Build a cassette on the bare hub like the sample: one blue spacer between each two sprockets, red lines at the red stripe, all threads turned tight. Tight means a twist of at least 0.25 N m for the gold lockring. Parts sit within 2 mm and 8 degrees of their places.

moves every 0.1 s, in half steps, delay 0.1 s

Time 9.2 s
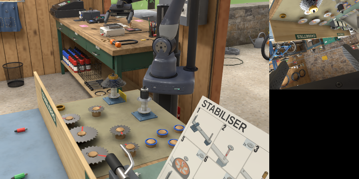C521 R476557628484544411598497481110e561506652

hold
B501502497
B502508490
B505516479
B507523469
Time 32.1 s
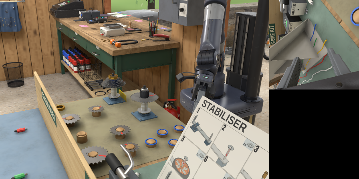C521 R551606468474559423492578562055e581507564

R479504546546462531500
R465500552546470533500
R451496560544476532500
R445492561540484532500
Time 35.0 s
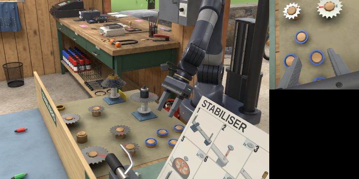C521 R528619495454583468443500582055e582521577

R500538502e500542500
R500530502e501540504
R500518500e503532506
hold
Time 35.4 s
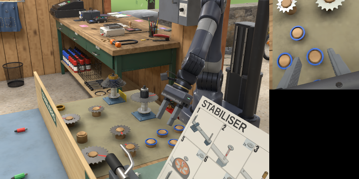C521 R528628495454583468443500582055e583530577

R500500502
hold
hold
hold
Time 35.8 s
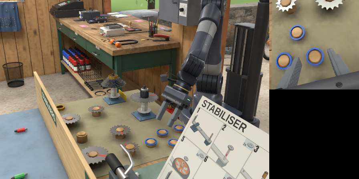C521 R528628495454583468443500582055e583531578

R496512497
R495524493502502500500
R491530493
R491528493
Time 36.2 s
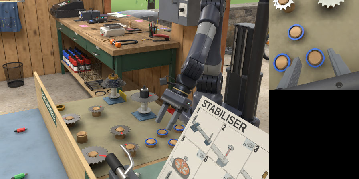C521 R527632494454583469444499583055e582532575

R493524495
R494516497
hold
hold
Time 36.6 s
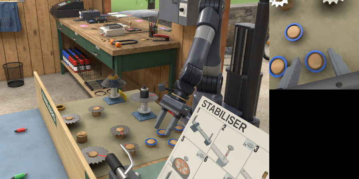C521 R525636493454583469444500583055e579533570

R500500502500500500468
hold
hold
hold
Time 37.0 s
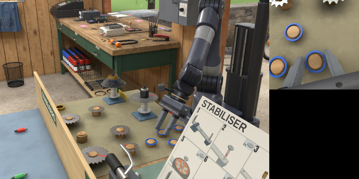C521 R525637493454583469444500583042e579533570

R500496502
R500486502
R500470502
R499448504
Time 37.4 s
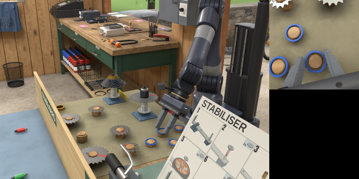C521 R525635493454583469444499583041e580533571

R496430512
R490416525
R483410538
R476418555
